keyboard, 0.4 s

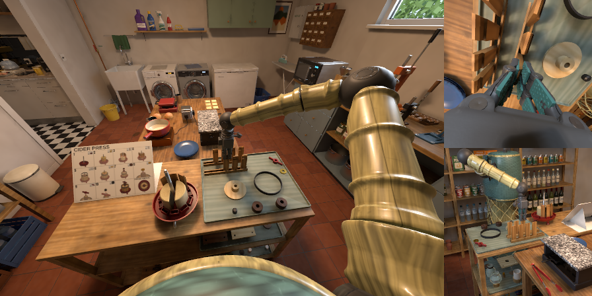R 28 594 637, 0 100 0, 14 0 -99, 8. Base. Head -8 40. Camera 743, 0 64 77, 100 0 0

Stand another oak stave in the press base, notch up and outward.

> a26 r66 s17 e16 x8
